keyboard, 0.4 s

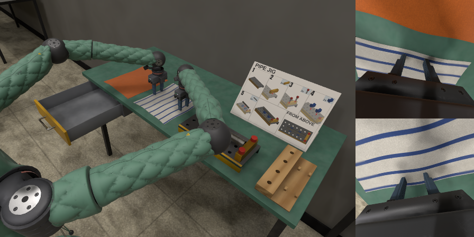R 62 781 1034, 0 100 0, 70 0 71, 45. L -90 786 1186, 0 100 0, 71 0 71, 46. Base. Camera 1665, 2 64 76, 100 -4 0

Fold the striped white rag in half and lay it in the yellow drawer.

R> f5 L> a1 f2
